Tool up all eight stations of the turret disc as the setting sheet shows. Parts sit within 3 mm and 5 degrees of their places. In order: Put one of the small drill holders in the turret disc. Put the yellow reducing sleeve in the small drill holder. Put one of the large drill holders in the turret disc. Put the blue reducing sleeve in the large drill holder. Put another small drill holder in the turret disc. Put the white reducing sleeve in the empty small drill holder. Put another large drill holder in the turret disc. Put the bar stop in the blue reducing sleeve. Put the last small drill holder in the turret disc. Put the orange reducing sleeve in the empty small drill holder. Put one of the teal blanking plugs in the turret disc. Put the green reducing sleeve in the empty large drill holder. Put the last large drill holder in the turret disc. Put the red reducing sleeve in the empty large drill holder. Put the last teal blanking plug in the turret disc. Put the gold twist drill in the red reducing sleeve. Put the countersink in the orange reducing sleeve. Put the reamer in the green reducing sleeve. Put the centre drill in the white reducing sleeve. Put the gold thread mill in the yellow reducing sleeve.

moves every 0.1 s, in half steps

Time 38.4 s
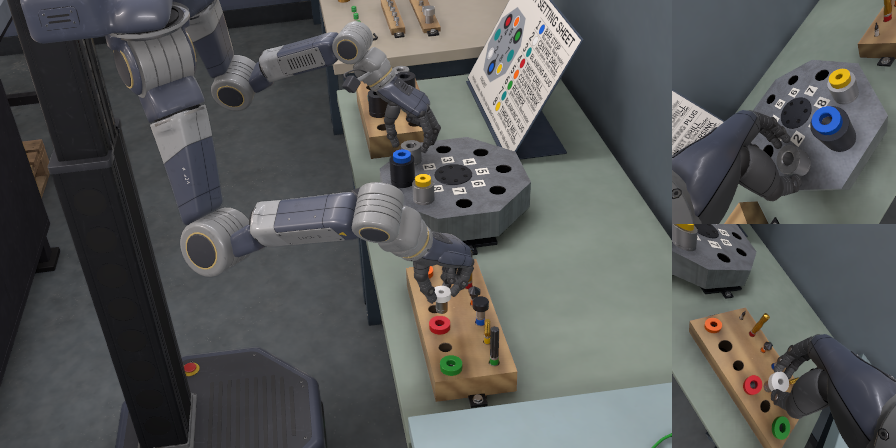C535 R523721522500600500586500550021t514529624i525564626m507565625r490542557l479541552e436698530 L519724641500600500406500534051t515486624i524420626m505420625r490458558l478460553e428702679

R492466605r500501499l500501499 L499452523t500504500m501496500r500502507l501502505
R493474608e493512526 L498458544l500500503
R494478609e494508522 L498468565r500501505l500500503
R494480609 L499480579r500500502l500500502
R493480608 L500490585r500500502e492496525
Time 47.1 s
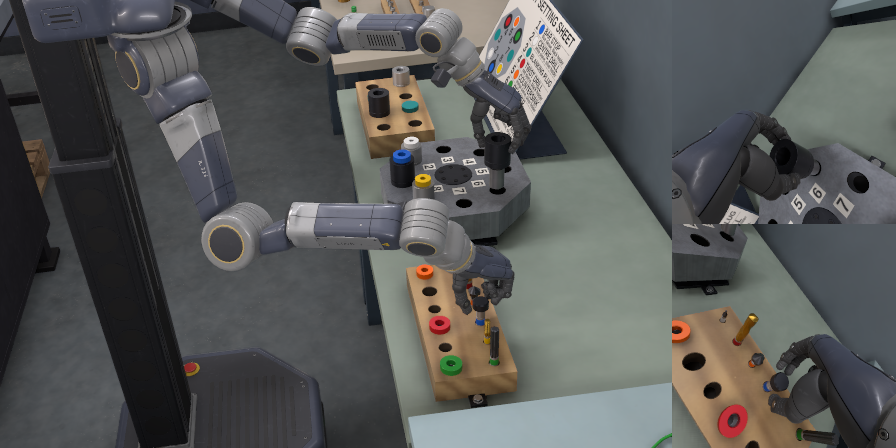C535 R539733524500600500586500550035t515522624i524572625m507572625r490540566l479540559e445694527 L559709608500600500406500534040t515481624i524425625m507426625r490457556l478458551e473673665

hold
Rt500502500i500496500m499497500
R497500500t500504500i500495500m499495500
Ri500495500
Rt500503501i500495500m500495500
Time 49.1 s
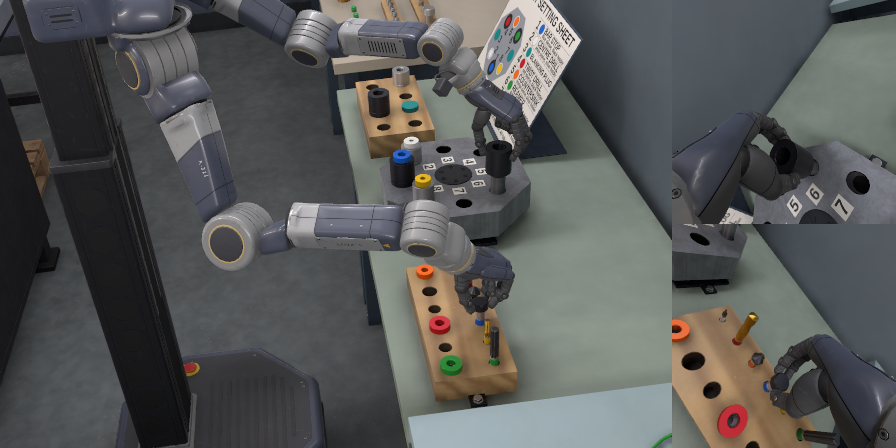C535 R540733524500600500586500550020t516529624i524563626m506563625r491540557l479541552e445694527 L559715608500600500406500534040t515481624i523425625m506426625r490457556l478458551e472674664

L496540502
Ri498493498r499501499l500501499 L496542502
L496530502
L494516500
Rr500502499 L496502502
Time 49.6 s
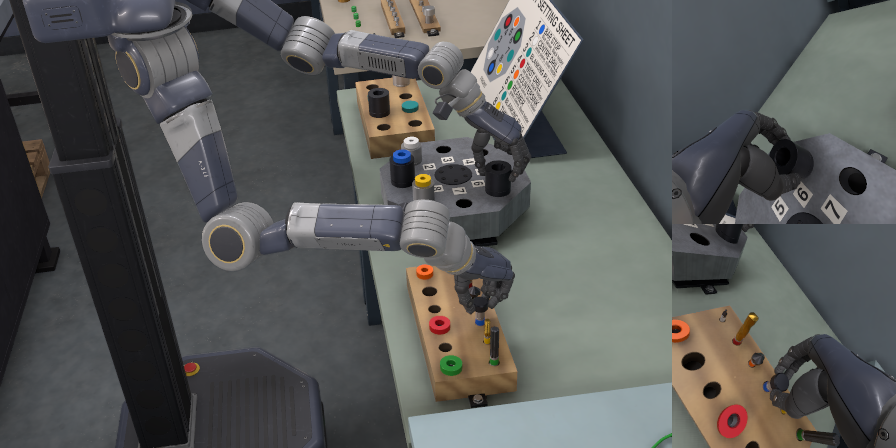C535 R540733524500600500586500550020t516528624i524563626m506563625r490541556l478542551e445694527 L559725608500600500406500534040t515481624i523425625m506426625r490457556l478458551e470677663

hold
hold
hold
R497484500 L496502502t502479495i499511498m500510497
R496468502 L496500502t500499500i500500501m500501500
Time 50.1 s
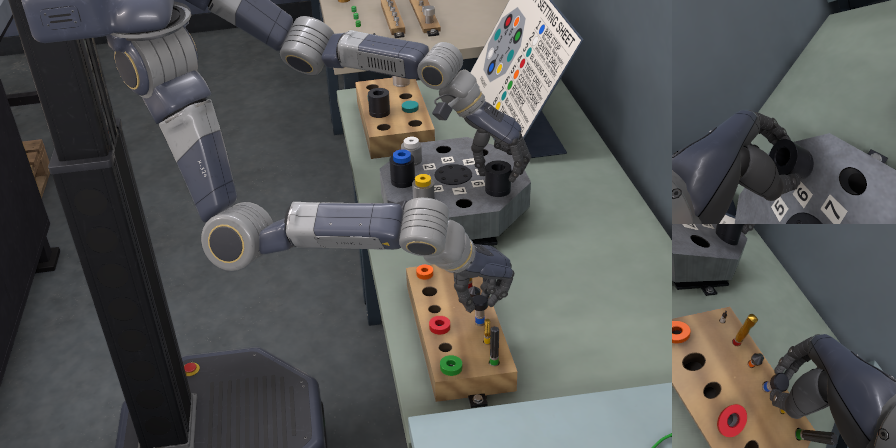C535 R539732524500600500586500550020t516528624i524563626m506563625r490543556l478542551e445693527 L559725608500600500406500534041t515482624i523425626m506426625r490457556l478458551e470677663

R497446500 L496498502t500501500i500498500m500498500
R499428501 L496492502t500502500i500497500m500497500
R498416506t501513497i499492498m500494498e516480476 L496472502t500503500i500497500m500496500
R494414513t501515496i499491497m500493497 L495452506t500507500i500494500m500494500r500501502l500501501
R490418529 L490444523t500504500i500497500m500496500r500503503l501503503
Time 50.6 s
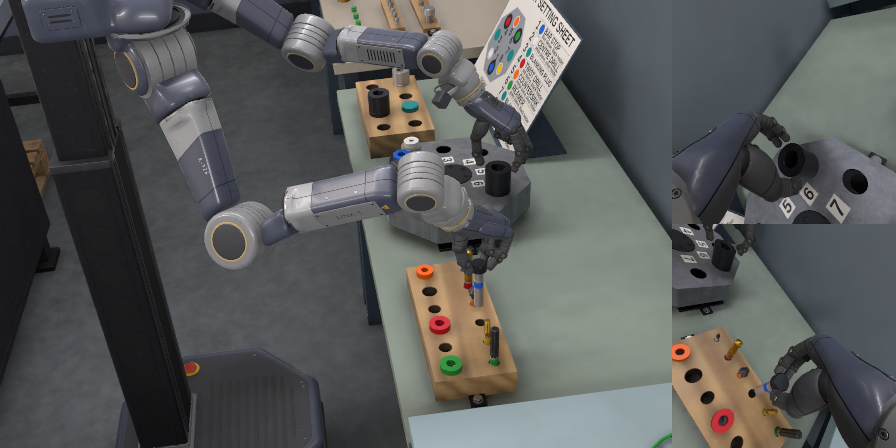C535 R539712525500600500586500550019t516528624i524563626m506563625r490543556l478542551e447690523 L559718609500600500406500534054t514488625i523419626m506419626r490458557l478459551e471676664

R486428546 L483450546t500501500m500499500r500501505l500501504
R481442564 L476466575i500501500r500501503l500501503e484514555
R478452574 L469482595t501499500r500500502l500501505
R477466581 L465494603r500500502
R477476581 L467500604t500499500r500500502l501500504
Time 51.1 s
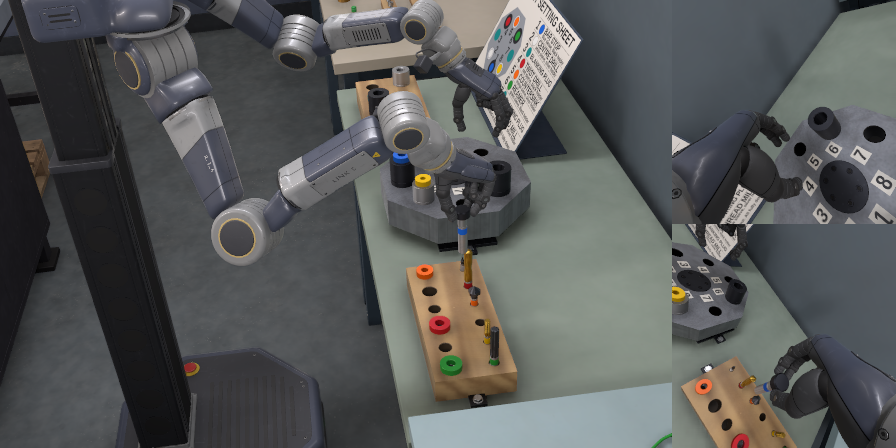C535 R534699544500600500586500550019t516528624i524562625m506563625r490543556l478542551e449690525 L552712632500600500406500534054t515488625i523419626m506419626r490459562l478461558e464681678

R475480579 L467506604r500500502l501500502
R474484581 L465508603r500500502
R476486585e507506517 L465508603r500500502
R476488585e510502516 L467508604r500500502
R474488584e513502519 L467508604
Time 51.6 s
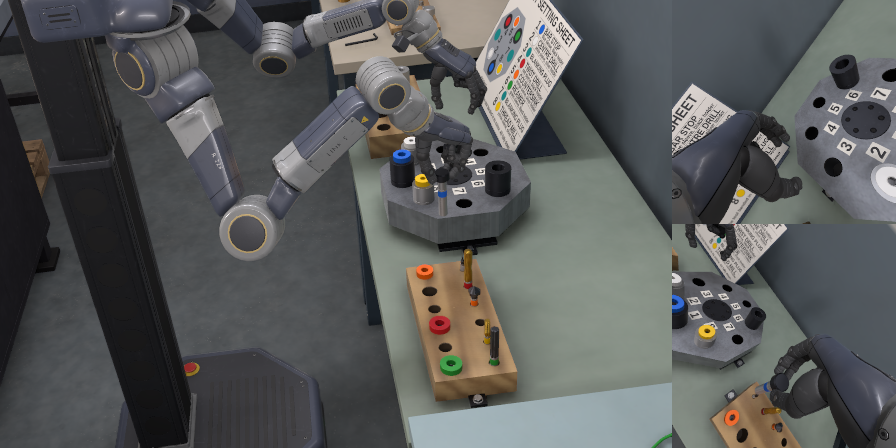C535 R528695567500600500586500550019t516528624i524562625m506563625r490543556l478542551e450693531 L544714660500600500406500534053t515487625i523419626m506419626r490459565l479461560e450689689

R474486584 L467508604r500501501
R475486582 L467508604e464508529
R475486582 L467508601e466504529
R474486581 L467506601e470502525
R474488581 L467506601e474500523
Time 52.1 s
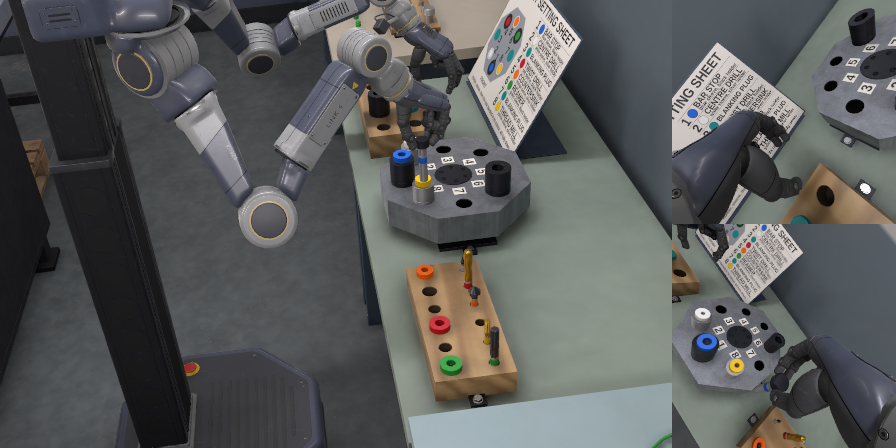C535 R522692590500600500586500550019t516528624i524562625m506563625r490543556l478542551e456692537 L535717689500600500406500534053t515487625i523419626m506419626r490460566l479461560e440692697

R475488582 L467508601e479496524
R475488582 L468508603
R475490582 L468506603
R475496579 L467506601
R476504575 L467508601
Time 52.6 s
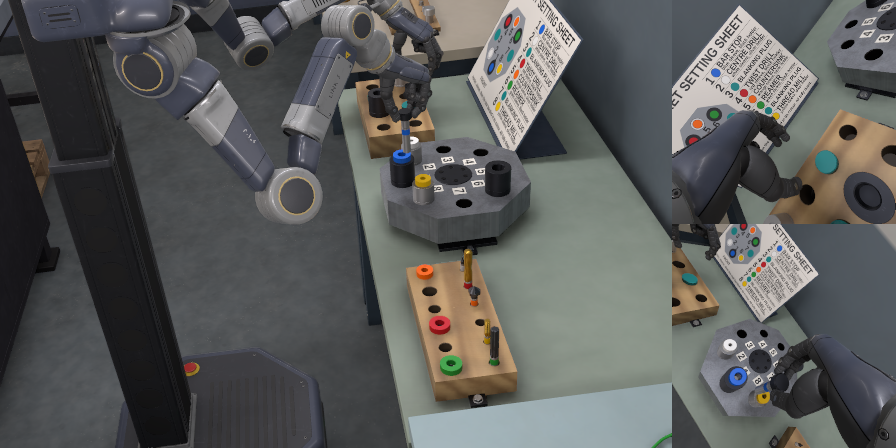C535 R515691613500600500586500550019t516528624i524562625m506563625r490543556l478542551e464689546 L527719718500600500406500534053t515487625i523419626m506419626r490460566l479461560e434690703

R477510568 L467512601
R485518548 L468518597
R492522525 L469526590
R495514506 L477538565
L487548536
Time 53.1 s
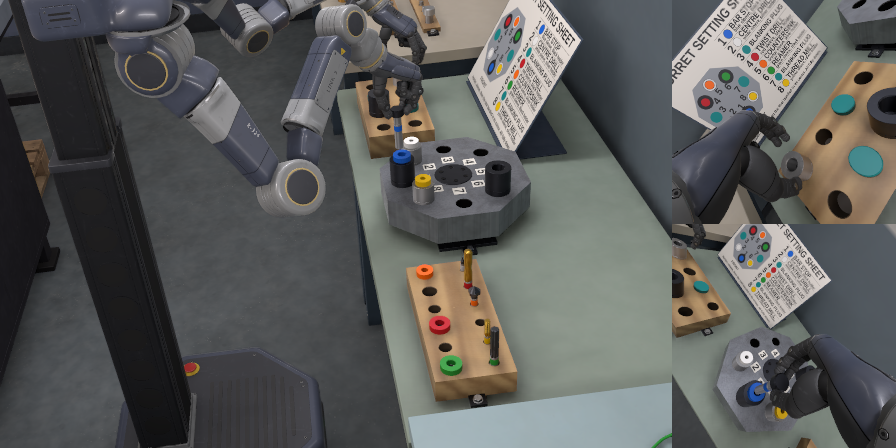C535 R513695623500600500586500550019t516528624i524562625m506563625r490543556l478542551e465690551 L520728741500600499406500534053t515487625i523419626m506419626r490460566l479461560e434685710

R498498496 L494544513
L496536502
L497520497
hold
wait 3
R498498496 L500498497
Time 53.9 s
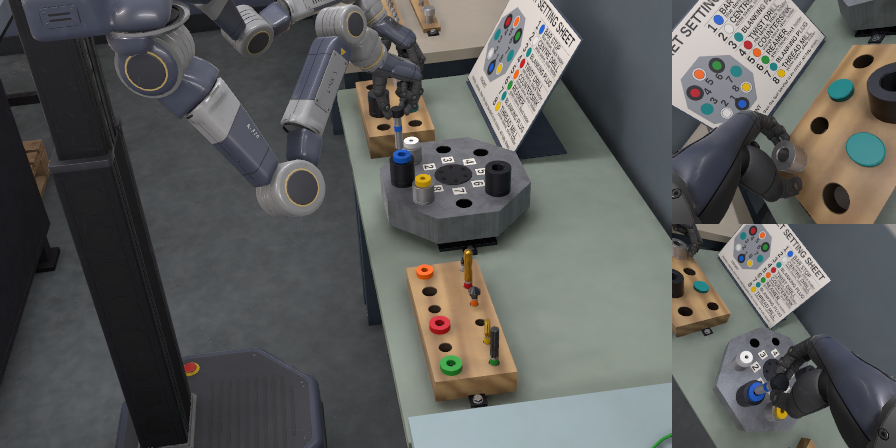C535 R513695623500600500586500550019t516528624i524562625m506563625r490543556l478542551e465690551 L519734742500600500406500534053t515487625i523419626m506419626r490460566l479461560e434686709

R500500494 L500500494
L500498494
R498498496
hold
hold
R500504497 L499498499t500495500i500505500m500505500
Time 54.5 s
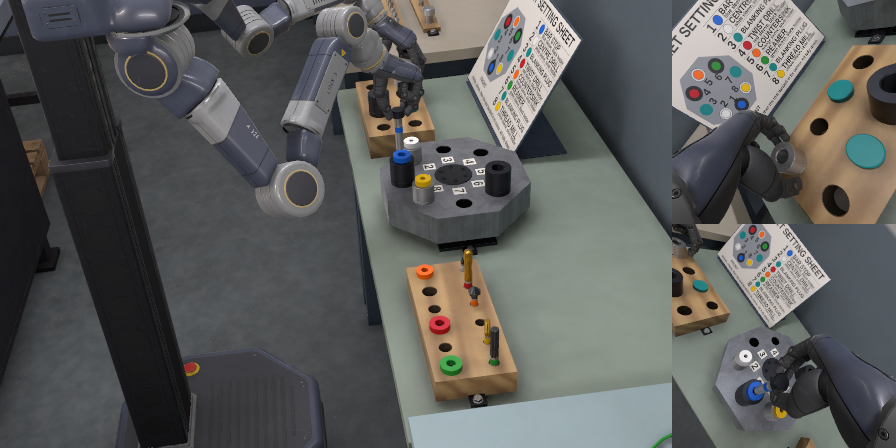C535 R513695622500600500586500550019t516528624i524562625m506563625r490543556l478542551e464690551 L520734742500600500406500534053t515487625i523419626m506419626r490460566l479461560e434686709

R503510497 L500500500
R501514499 Lt500495500i500506500m500505500
R500516497e495502493 Lt500496500i500507500m500506500
R499520499 Lt500496500i500507500m500506500
R499524499 Lt500496500i500504500m500506500
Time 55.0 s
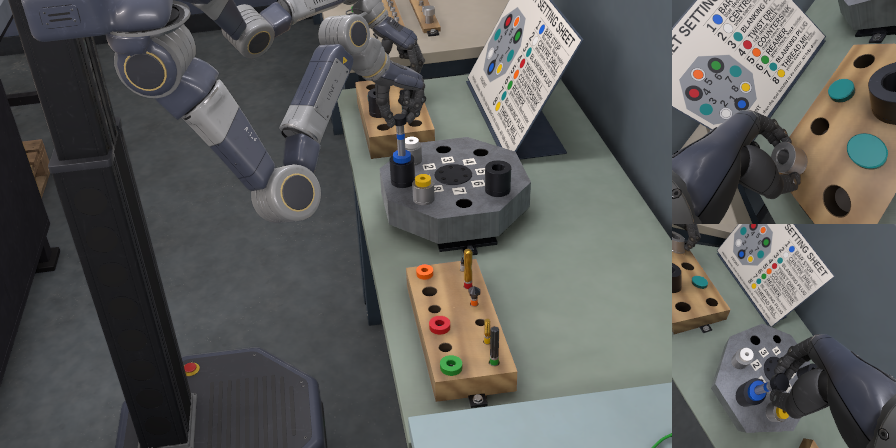C535 R514700622500600500586500550019t516528624i524562625m506563625r490543556l478542551e462692550 L520735742500600500406500534038t515481625i524428626m506429626r490460566l479461560e434686709

R497528497 Lt500500499i500501500m500506500
R499526499 Lt501492499i500507499m500504499
R499522499 L497498497t502477494i499514496m500510495r500499498l500500498
R499514499 Lt503464489i498520494m499516493r500500497l501500497
R497506497 Lr500500497
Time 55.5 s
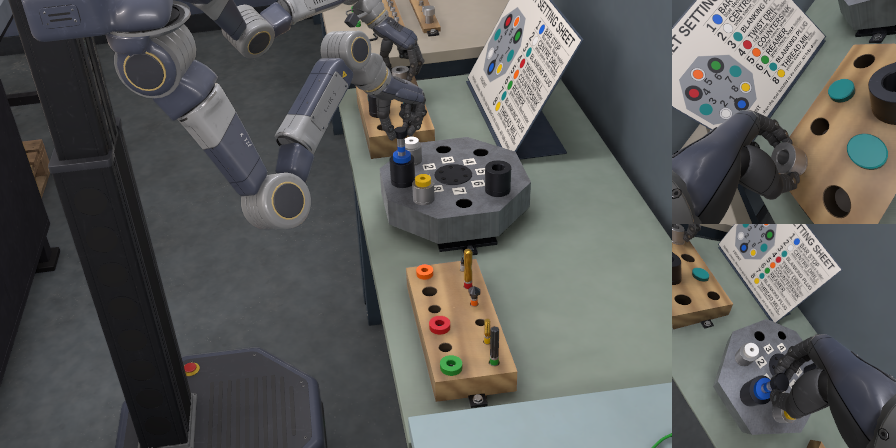C535 R514706622500600500586500550019t516528624i524562625m506563625r490543556l478542551e458694549 L520735742500600500406500534033t514479624i524430626m506431625r490460564l479461558e434686709

Lt504464488i497520494m499516494r500500497l501499497
Lt505464487m500517493r500500497
Li497521493r500500497l500500498
Rt501511497i499494498m499495498 L499494499t506463486i497522493m500518493r500500497l500500498
Rt500504499i500498499m500498499 L497478497t506462486l500500498e496494510
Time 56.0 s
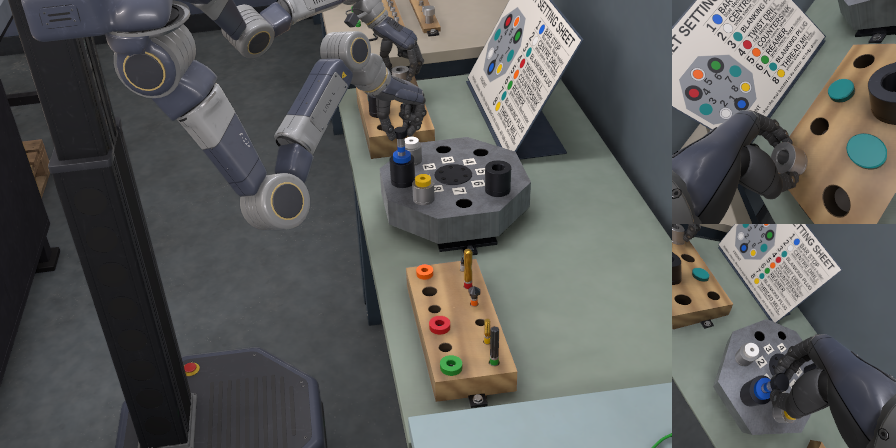C535 R514706622500600500586500550019t516528624i524562625m506563625r490543556l478542551e458694549 L520735742500600500406500534033t514478624i524430626m506431625r490460560l479460554e434686709

Rt500499500i500501500m500501500 L497454497t506461485i497523492m499519492r500499498l500499498
R497496497t500498500i500502500m501502500 L499422499r500499498l500499498
R496492496t500497500i500503500m500504500 L498402496
R496478496t500496500i500504500m500504500 L503402484
R497464495t500495500i500508500m500507500r500498504l500498504 L511418470r499499499l500499499
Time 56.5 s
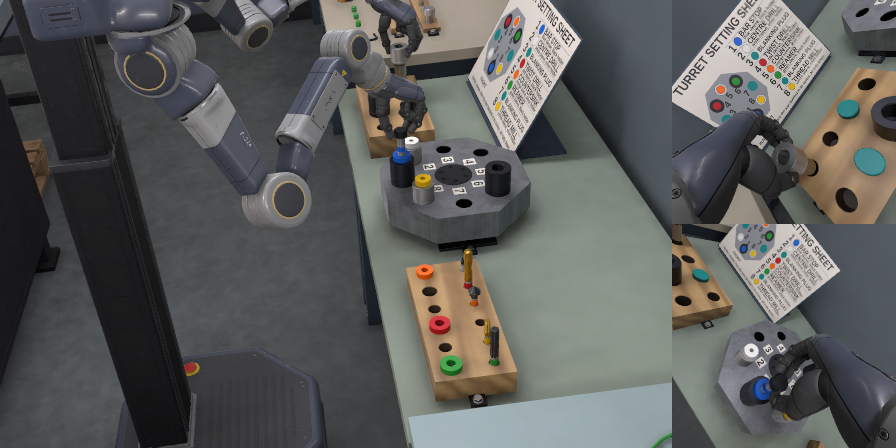C535 R514704622500600500586500550027t515524624i524566625m506567625r490543556l478542551e459694550 L520717741500600500406500534033t514479624i525431626m506431625r491459557l479459551e434683712

R500462484l500499503 L522442442
R501470472t500498500r500498507l501498505 L532460416
R502490449l500500503 L536474399t507461484r500498499
R504512429i499500500r500500504l500500503 L538482397e517510478
R504528420r500500502l500500502 L536488399e519508479
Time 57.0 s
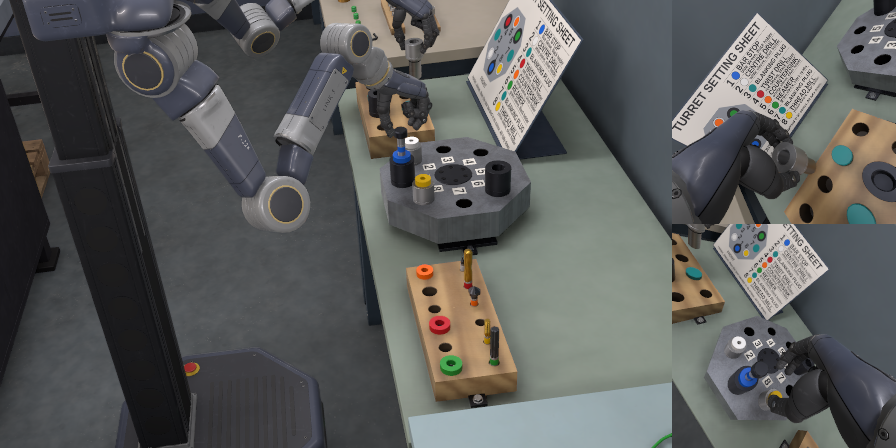C535 R515700612500600500586500550037t515521624i524573625m507572625r490540564l478540557e457694546 L529708719500600500406500534032t516479624i525430626m506432625r490457556l478458551e438685708

R502536419r500500502 L536490399e523506477
R504540420l500500501 L538492400e527502476
R504544423r500500501l500500501 L538492400e530500475
R504546423 L538492400e532498475
R505544422 L536492399e535494475
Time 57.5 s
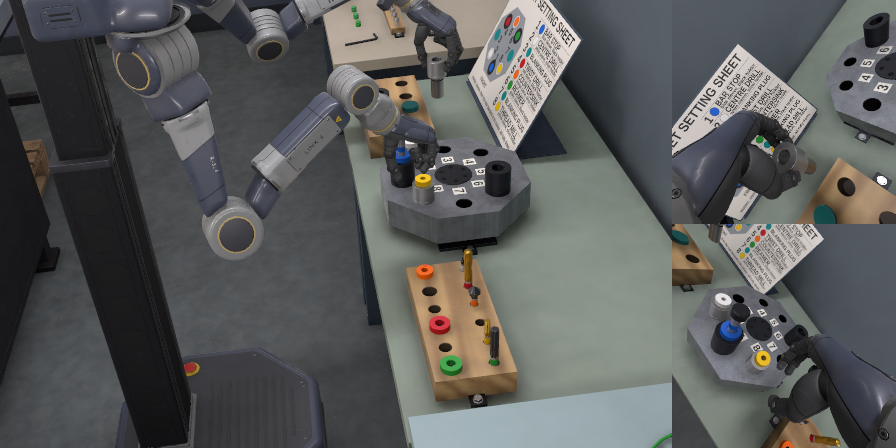C535 R516712591500600500586500551037t515521624i523572625m507572625r490540566l478540559e438701543 L540707692500600500406500534032t516479624i525430626m506432625r490457555l478458551e445686701

R505542422l501499501 L538490400e538490475
R504544420 L536490399e542488473
R504546423 L538490400e544484472
R504548426 L536492401e545480467
R503552428 L536492401e546478463
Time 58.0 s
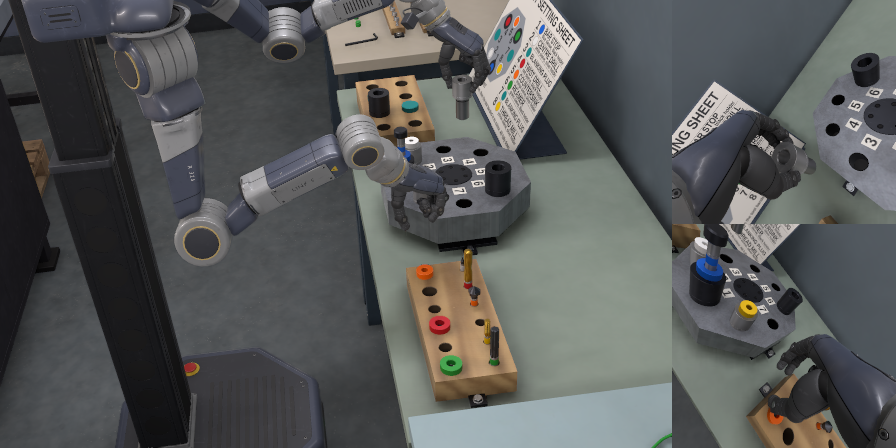C535 R518725570500600500586500550037t515521624i523572625m507572625r490540566l479539560e427704546 L550706664500600500406500534032t517479624i525430626m506432625r490457555l478458551e456683693

R502556435 L535492400e547476459
R501556450 L536492401t503461485m499517493e548472454
R499552467 L536496401e547470450
R499542486 L537504404e543468445
R498528496 L533510412e538468445
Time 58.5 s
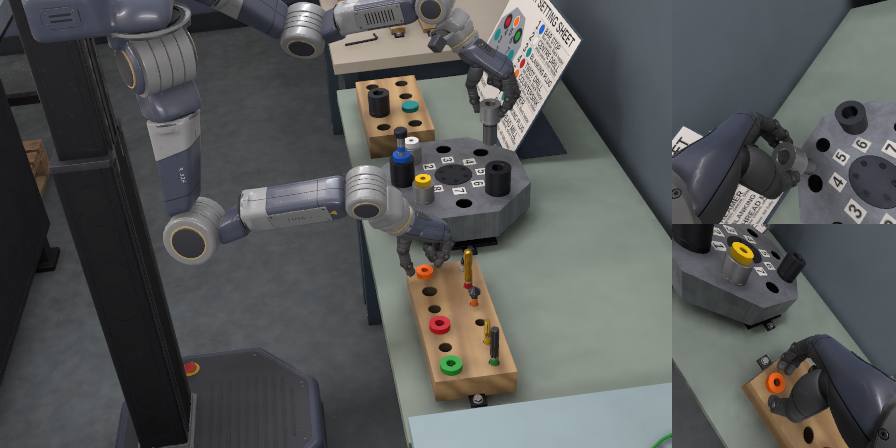C535 R519739558500600500586500550037t515521624i523572625m507572625r490540566l479539560e423705548 L561708636499600500406499534032t516478624i525431626m505432625r490457555l478458551e469675680

R497514500 L522518436
L511524464
L502514489
L499500499
hold
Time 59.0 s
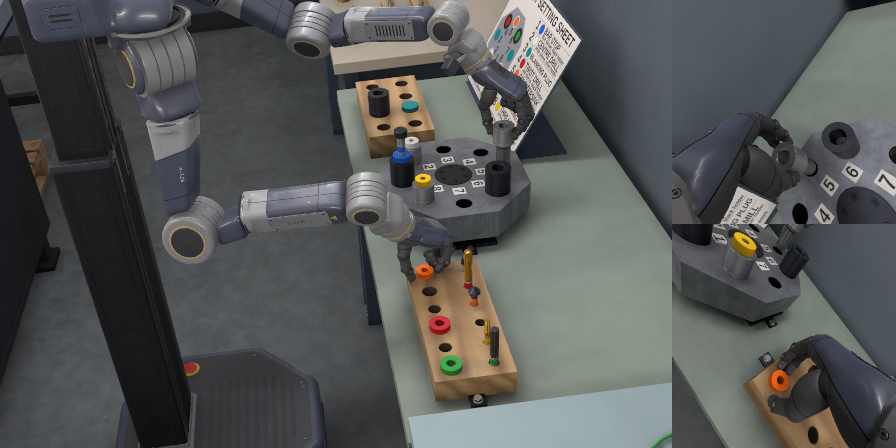C535 R519741558500600500586500550037t515521624i523572625m507572625r490540566l479539560e423705549 L565713626500600500406500534032t516478624i525431626m505432625r490457555l478458551e472673673

hold
hold
Rt500501500
R497498503 L496492504
Li495524492m501518492
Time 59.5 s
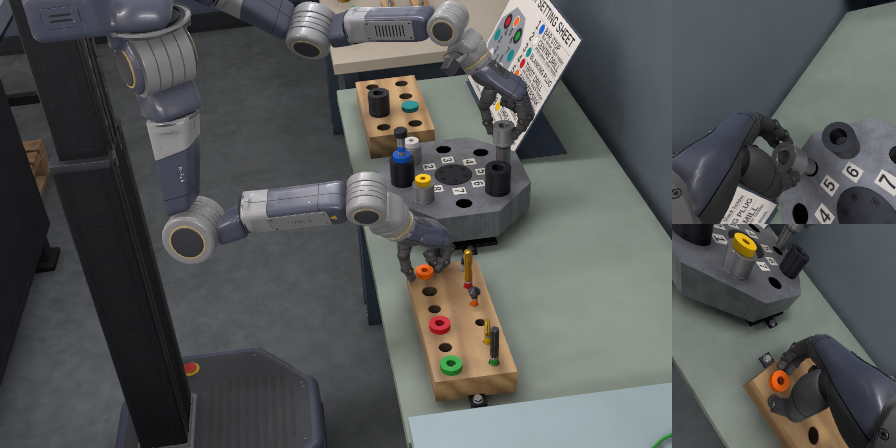C535 R519741558500600500586500550036t515521624i523572625m507572625r490540566l479539560e423705549 L565713627500600500406500534032t516478624i525431626m505432625r490457555l478458551e472673673

hold
R496498502 L496494502
hold
hold
R499500499t500505500i500495500m500496500 L501504501497500500500
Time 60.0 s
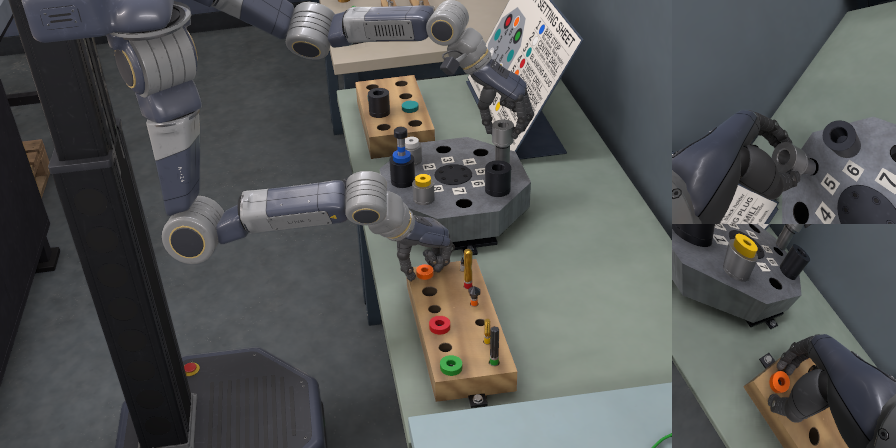C535 R519741558500600500586500550036t515522624i523572625m507572625r490540566l479539560e422705549 L565713627500600500406500534033t516479624i524430626m507432625r490457555l478458551e472673673

R501504499 L504518504496500502500
Ri500495500m500496500 L502530504496500502500
Rt499505500i500495500m500496500 L499536501
Rt499505500i501500500m500496500 L497546500
Rt499506500i500501500m500496501 L497548500
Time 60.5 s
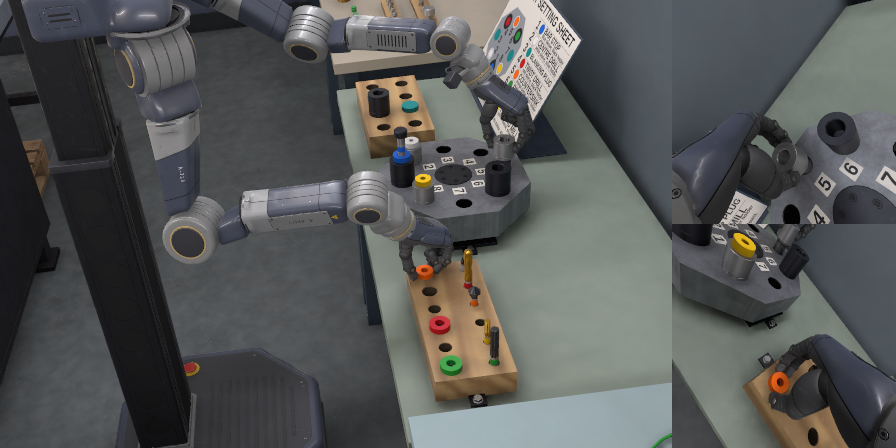C535 R519741558500600500586500550027t515525625i524567626m507566625r490540566l479539560e423705548 L565723627499600497406500534033t516479624i524430626m507432625r490457555l478458551e471675671

Rt500507500m500501500 L497538500
L497524500
Rt500510497i500495499m500494498 L497508500
Rt501524492i499487497m499486495r500500498l500500498
Rt503535484i498481493m499480491r500500497
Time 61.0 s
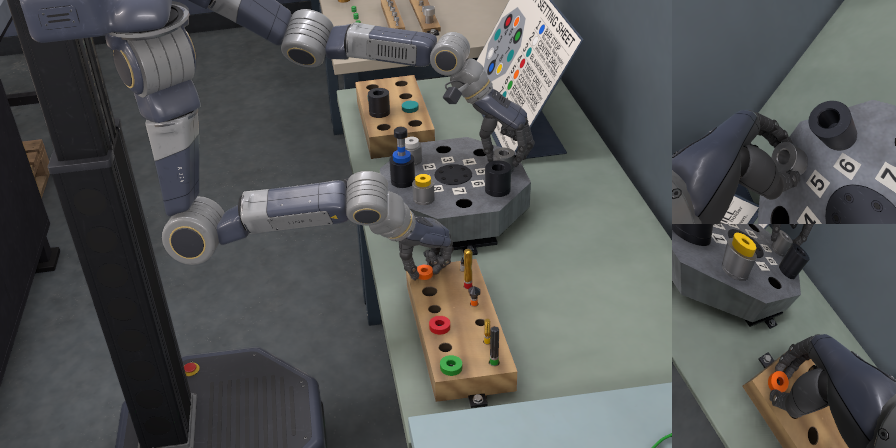C535 R519741558500600500586500550023t516528625i524567625m506565625r490540565l479539559e423705548 L565729627499600497406500534033t516479624i524430626m507432625r490457555l478458551e470676670

Rt504538482i497481493m499480491r500500497l501500497
R497502500t504538482i497481493m499480491r500500497 L496506502t502470491i498518495m499513495
R497490500r500500497l501501497 L497504500t500489498i499506499m500505499
R499474501r500500497 Lt500501500i500499500m500499500
R499452501r500500497l500500498 L496500502t500502500i499498500m500498500
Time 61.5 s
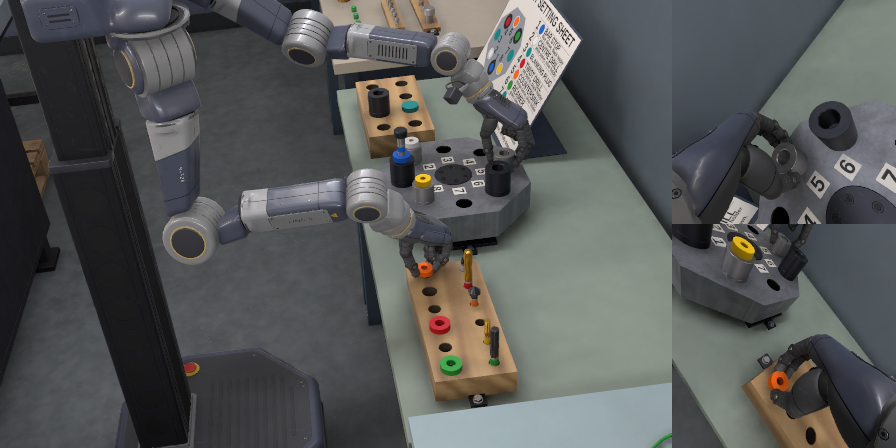C535 R519739558500600500586500550021t515529624i525565625m507565625r490540560l479540555e423705548 L566729627499600497406500534035t515481625i524430626m506431625r490457555l478458551e470676670

R499434501r500501497l500500498 L496494502t500502500i500496500m500497500
R500422506 L496474502t500503500i500496500m500496500
R505418515e537486458 L496452504t500505500i500494500m500492500r500502504l500501504
R516424530r499501498l500501498e550482453 L487444518t500503500m500494500l500501503
R527436545e560478459 L475448534t500501500r500502507l501502505
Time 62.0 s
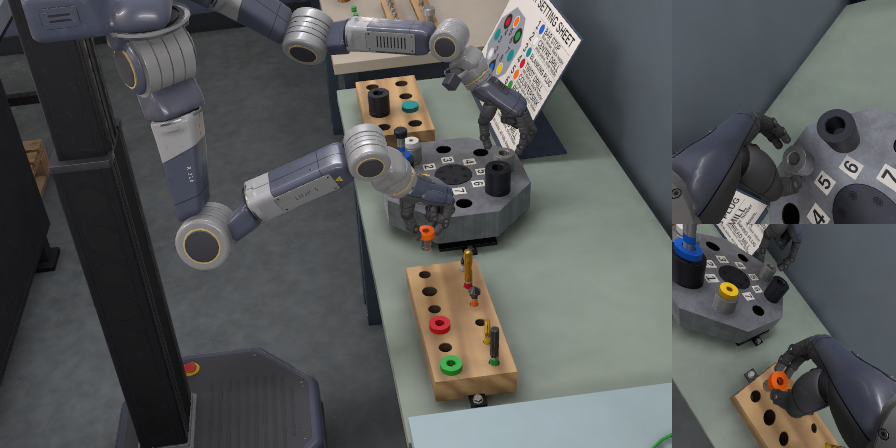C535 R521719561500600500586500550021t515530624i525565625m507565625r490541557l479540552e431702540 L565721629499600497406500534048t515486625i524422626m506423626r490458559l478459553e470676673

R533452559e565476469 L458462559t500499500r500500504l500500503
R538464566t505537482r500502499l500501499 L445478580i500500499r500500504l500500503
R540474570 L439492590t500499500l500500502e447536557
R541480571 L439500590501500501500r500500502
R543488570 L439504590l501500501
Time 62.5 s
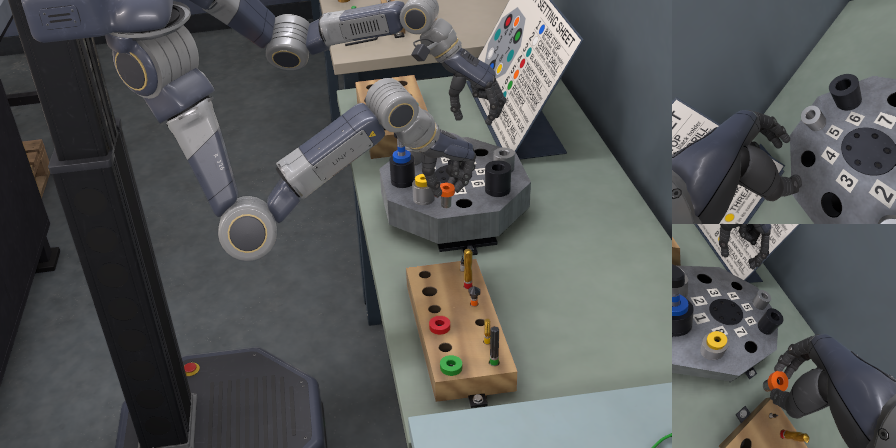C535 R533710579499600500586501550021t516530624i525565625m507565625r490543556l478542550e449695535 L551715649500600498406500533048t515485625i524422625m506422626r490459564l478460558e457685687

R543490570 L438506589r500501501l501500501
R543492570 L439508587r500501501
R543492570 L440508589l500501501
R543492570 L440506589503500500500
R543492570 L439506587
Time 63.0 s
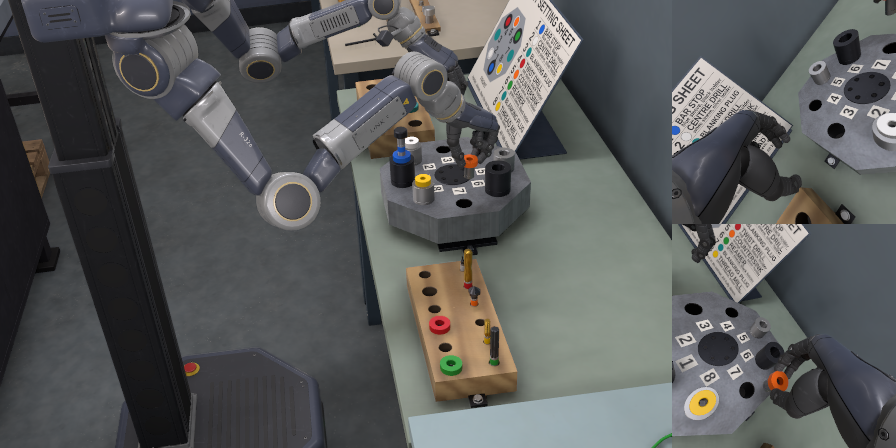C535 R545709598499600500586501551021t516530624i525565625m507565625r490543556l478542550e466687541 L535717674500600499406500533048t515485625i524422625m506422626r490460566l479461559e439694693

R543492570 L439506587
R543492570 L440506589e454510513
R543496570 L440506589
R541500568 L439506587
R539506564 L440510586
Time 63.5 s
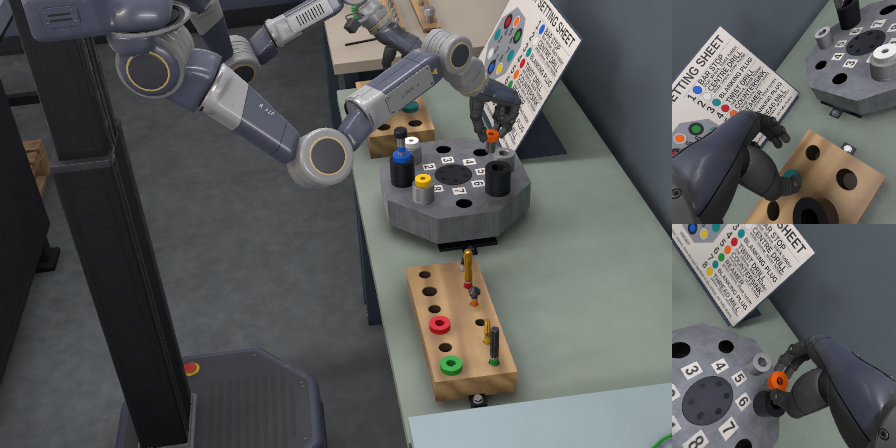C535 R558708618499600500586501551021t516530624i525565625m507565625r490543556l478542550e479676555 L519719699500600499406500533048t515485625i524422625m506422626r490460566l478461559e426697695

R536514556 L440514586503500500500
R524522537t506537483i496480493m498479490 L443522583
R511522518 L445534577
R503514503 L457550558
L471562539
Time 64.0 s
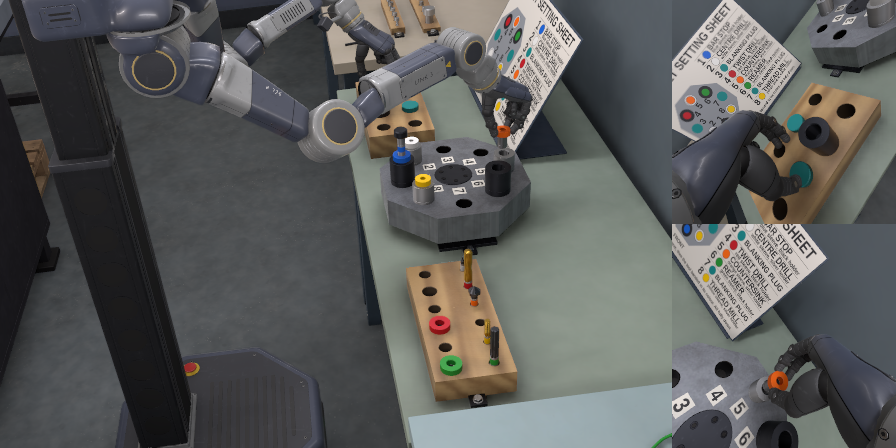C535 R564713628500600500586500550020t519529624i525566625m505563625r490543556l478542550e482671564 L505728721500600500406500533048t515485625i524422625m506422626r490460566l478461559e419699694

L486554519
Rt501537482m501482491 L493538505
L499520499
hold
hold
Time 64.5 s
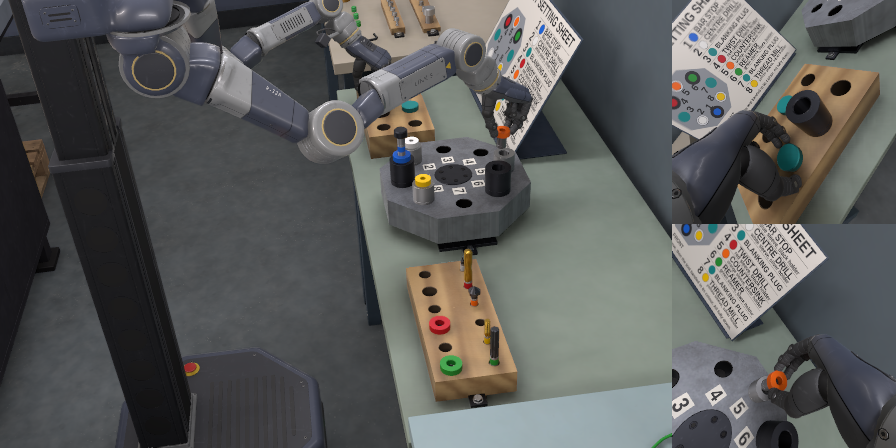C535 R564713627500600500586500550021t519529624i526566625m508564625r490543556l478542550e482672563 L503738724500600500406500533048t515485625i524422625m506422626r490460566l478461559e418700692

hold
hold
Rt500538483 L498498496
R498498496 L500498494
hold
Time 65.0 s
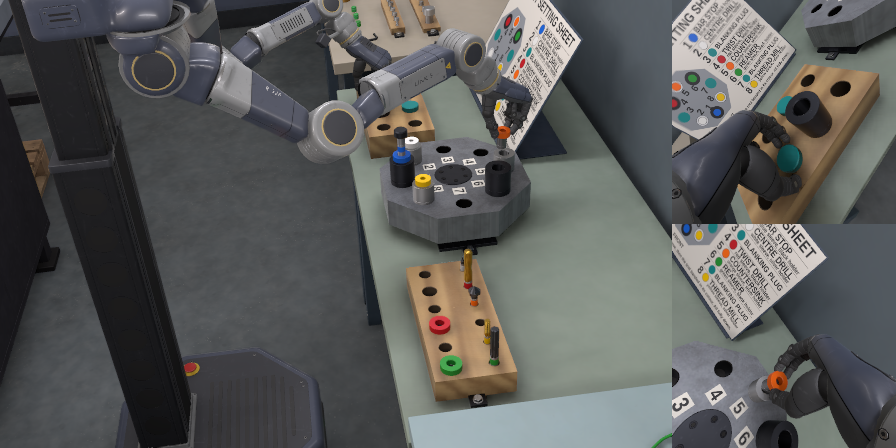C535 R564713627500600500586500550021t517529624i526565625m508564625r490543556l478542550e482672563 L503738723500600500406500533048t515485625i524422625m506422625r490460566l478461559e418700692

hold
hold
R498508496497500495500 L497500497t500495500i500505500m500505500
R500518494492500491500
R500528494e499504499 Lt500495500i500504500m500505500
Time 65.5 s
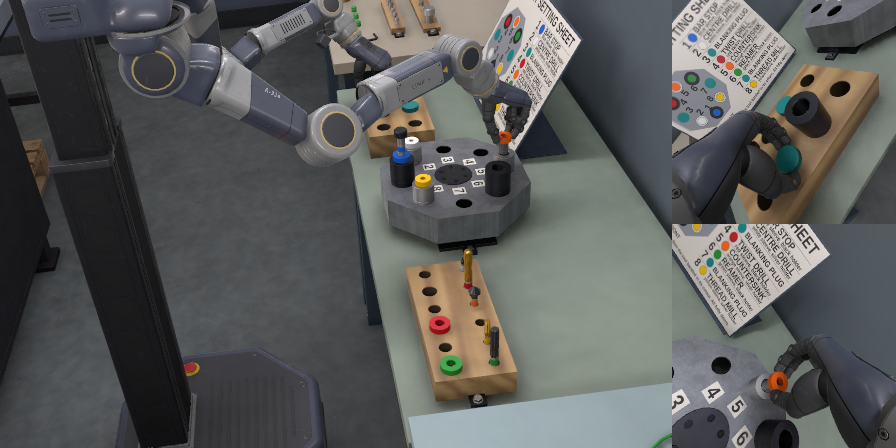C535 R565716627504600497586498551021t515529624i526564625m508565625r490543556l478542550e482673563 L503738723500600500406500533039t515481625i524426625m506426625r490460566l478461559e418700692

R500534497t505538483e499502501 Lt500496500i500504500m500505500
R500534497 Lt500496500i500504501m500505500
R497528497 L500498497t499500500m500501500
R497514497 Lt500493498i500502499m500504498
Lt502477494i499509497m499511496r500500498l501500498
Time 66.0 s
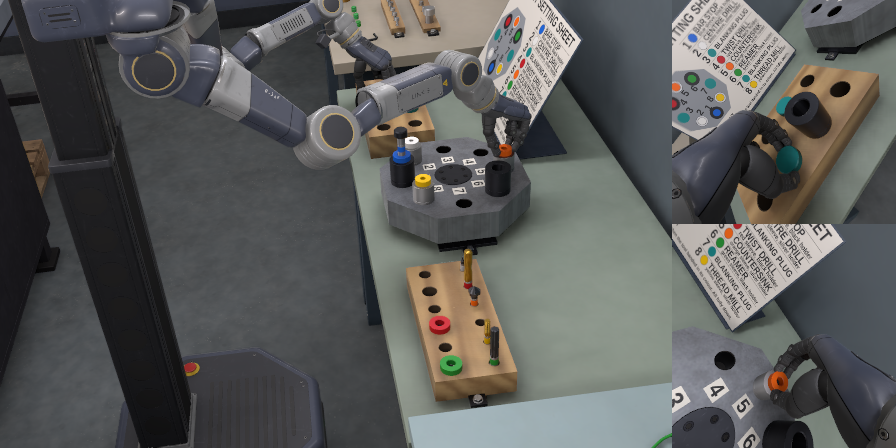C535 R565723627504600497586498551021t515529624i526564625m508565625r490543556l478542550e481674564 L503738723500600500406500533034t515479624i524429625m506429625r490460566l478461559e418700692

Lt504464487i498516495m499517493r500500497
Rt506538482i495481493 L499498499t504461485i498518494m499519492r500500497l501500497
Li498519494m500520492r500500497
Lr500500497l501500498
Lr500500497l500499498
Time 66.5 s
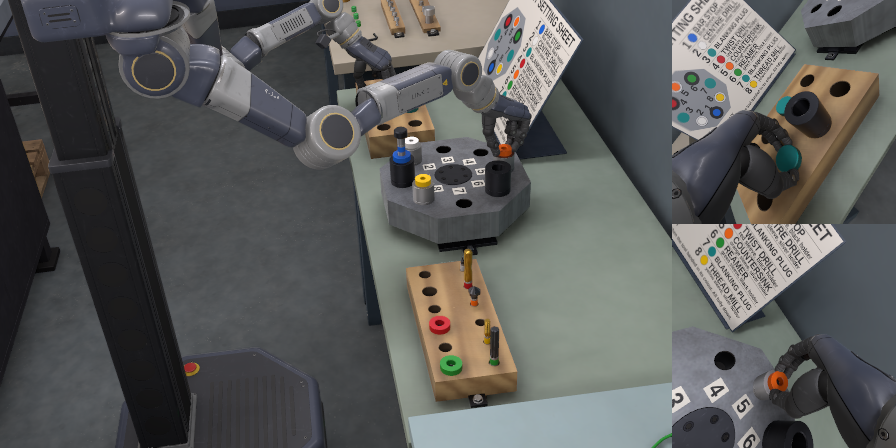C535 R565723627504600497586498551021t517529624i524565625m508564625r490543556l478542550e481674564 L503738723500600500406500533032t515477624i525430625m507430625r490460561l479461555e418700692

Rt503530488i497485495m498485493 L499496499r500500497l500500498
Rt501511497i499495498m499495498 L499486499l500500498
Rt500499500i500501500m500501500 L499470499r500499498l500499498e499494513
R497498497t499498500i500502500m501502500 L499452499e501490520
R497492497t499497500i500503500m501503500 L500436497
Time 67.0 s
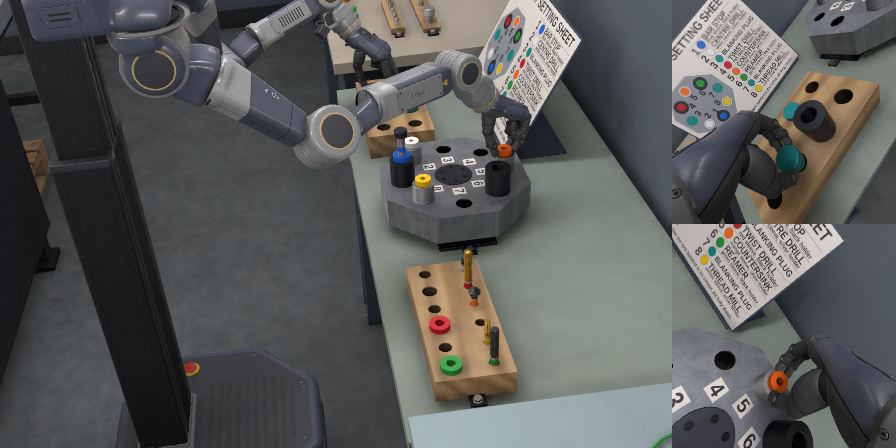C535 R565723626504600496586499550027t517526625i524568625m508567626r490543556l478542550e481674564 L503730723500600500406500533032t515477624i525430625m507430625r491459558l479460552e418699694

R497474495t500497500i500503500m501504500 L501424493r499499499l500499499
R495454485t499491500i500509500m500510500r500498504l500499504 L503420484
R486452458t499493500i500507500m499507500l500499503 L511430467
R476462428i499503500r500498507l501498505 L521444449r500499499l500499499
R471478405t499499500m499500500r500500504l500499502 L527462436
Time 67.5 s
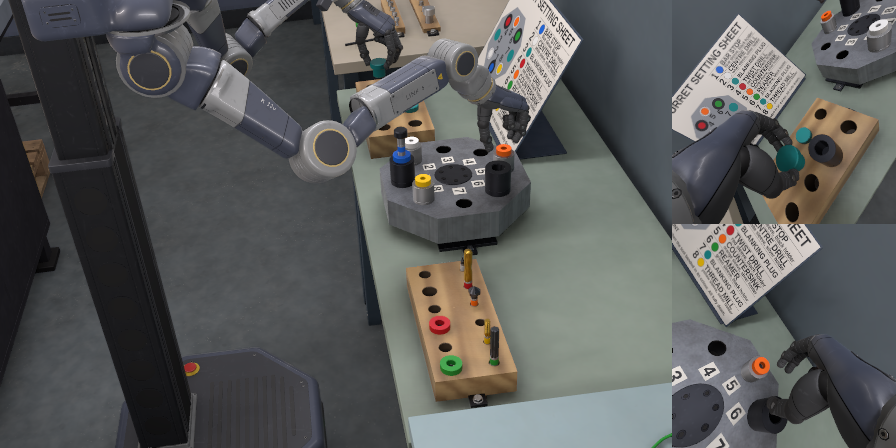C535 R561713615504600497586498550042t516518625i524575625m507575626r490541562l478540555e479676556 L507712715500600500406500533032t515477624i525430625m507430625r490458557l478458551e421697698

R468492397501498501500r500500502l500500502 L532476427
R465502394r500500502l500500502e456532432 L533488423
R465506394t500501500 L532498424
R465508394500498503500r500500502 L532506424
R465510394500496503500r500500502l500500502 L532508424499500499500
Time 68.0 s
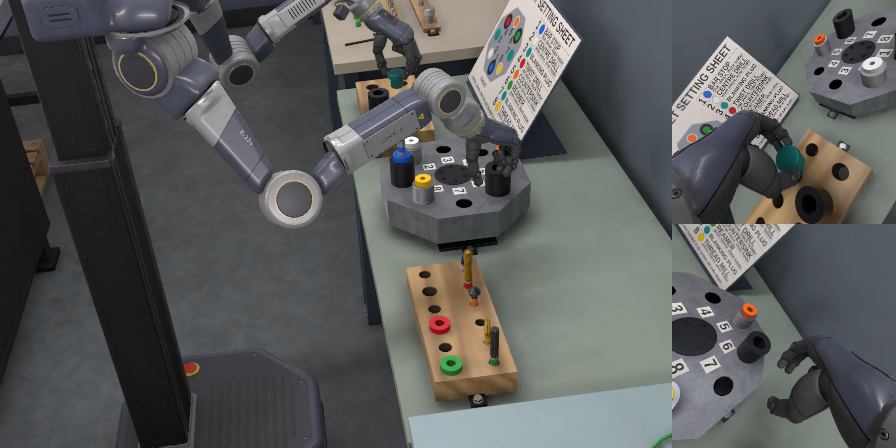C535 R553714589504600498586498552042t515518625i523575625m507575626r490541564l478540557e466686539 L516711696500600500406499533032t515477624i525430625m507430625r490458556l478458551e426697695

R468510394 L532508424e518500495
R468508394501496501500l501500501 L534508426
R467508396 L534508426
R467508396500498503500l501499501 L532508424
R467508396500498503500e464504471 L532510427
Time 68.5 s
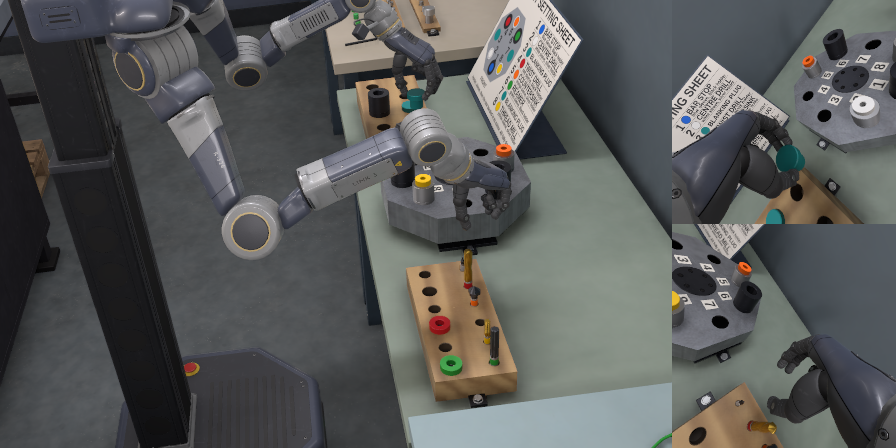C535 R543717558503600499584499554042t515519625i523575625m507575626r490541566l479539560e451692530 L526714673500600500406500533032t515477624i525430625m507430625r490458556l478458551e433697692

R467508396500496503500 L532510427
R467508396 L534514426
R467508396500498503500 L532518427t505462485i496519494r500499499
R467508396500498503500 L529522434
R467508396501498501500 L523526443
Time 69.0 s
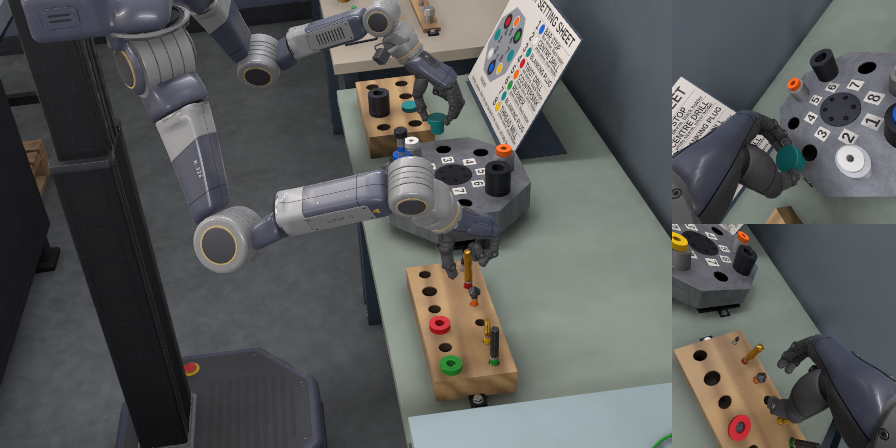C535 R534719529501600500583500556042t515519625i523575625m507575626r490541566l479539560e442693524 L535719654500600500406500533032t516477624i523430625m506430625r490457556l478458551e441695688

R465512397 L515528462
R467518399499498501500e485486471 L506526481
R467532404499498501500e488484471 L501516496
R470546413
R478564435
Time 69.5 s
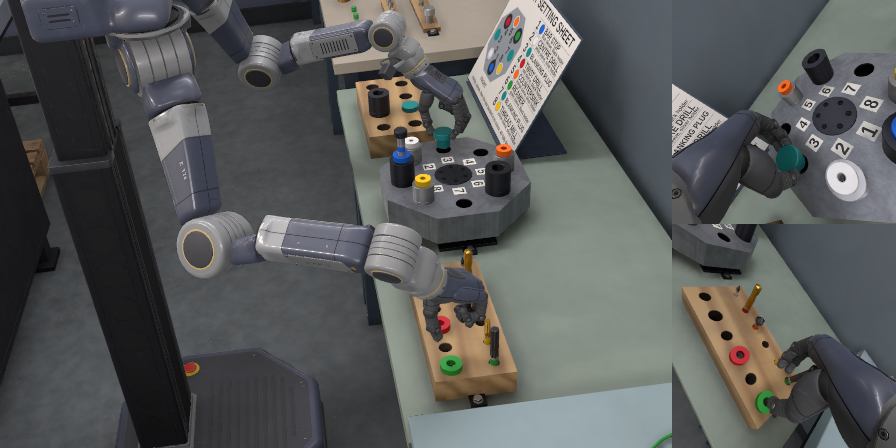C535 R525729502500600500582500557042t515519625i523575625m507575626r490541566l479539560e438690517 L537724650500600500406500533032t516477624i523430625m506430625r490457556l478458551e443695686

R486572458
R492562482
R497542497
R497520503
R497504503500498500500
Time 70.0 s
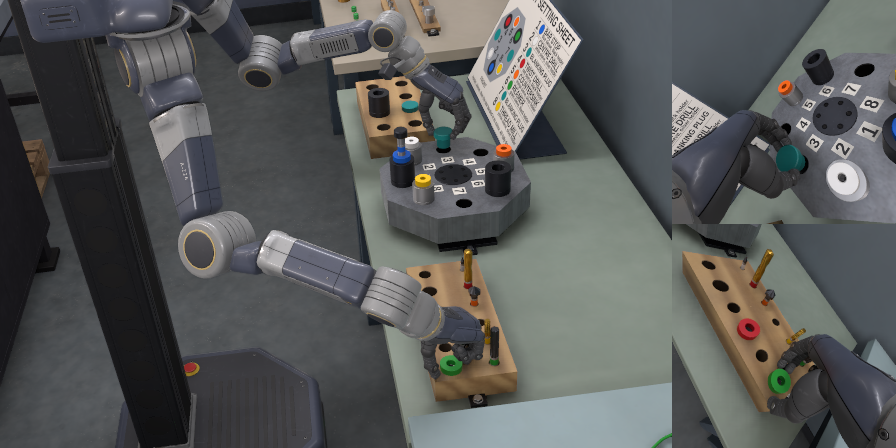C535 R524741499500600500582500557041t515519625i523575625m507575626r490541566l479539560e438690518 L537724650500600500406500533032t516477624i523430625m506430625r490457556l478458551e443695686

L497498500
Rm499500500
hold
Lt503462485m499519493
R499498504 L497500503
L498500506
